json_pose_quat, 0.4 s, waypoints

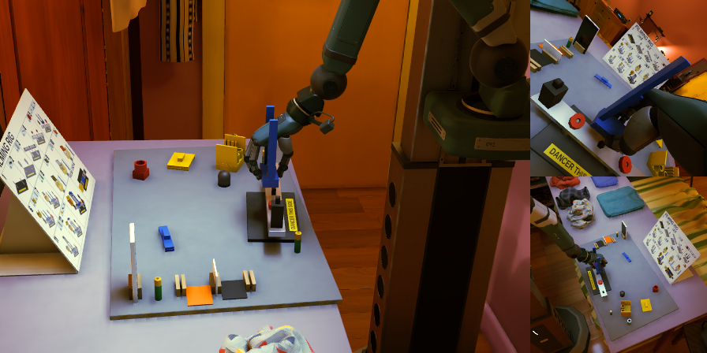R 28 -455 133, -4 -1 -100, -5 -100 1, 28, tips 14 25 124, 23 67 125, 6 68 125. Base. Camera 1484 -647 885, -88 11 -46, 11 99 4
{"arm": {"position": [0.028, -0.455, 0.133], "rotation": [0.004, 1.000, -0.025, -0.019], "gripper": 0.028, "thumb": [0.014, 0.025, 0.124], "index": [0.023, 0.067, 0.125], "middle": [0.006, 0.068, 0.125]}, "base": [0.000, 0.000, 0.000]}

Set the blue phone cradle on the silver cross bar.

{"arm": {"position": [0.016, -0.441, 0.115], "rotation": [-0.001, 0.999, -0.034, -0.022], "gripper": 0.013, "thumb": [0.018, 0.058, 0.112], "index": [0.021, 0.051, 0.119], "middle": [0.005, 0.053, 0.119]}}
